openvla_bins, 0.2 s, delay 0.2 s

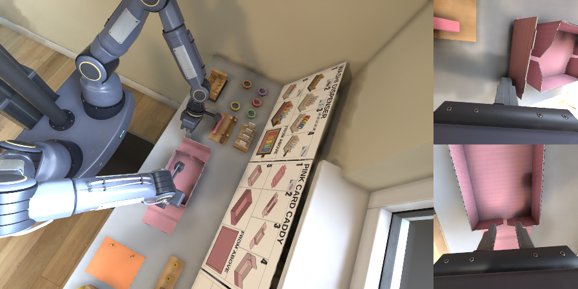R -168 189 844, -9 36 93, 91 40 -7, 36. L -116 -27 966, -27 72 64, -30 57 -76, 0. Base. Camera 1684, 9 -36 -93

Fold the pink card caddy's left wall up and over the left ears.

128 128 128 128 128 128 92 127 129 122 125 127 128 80 128 128 128
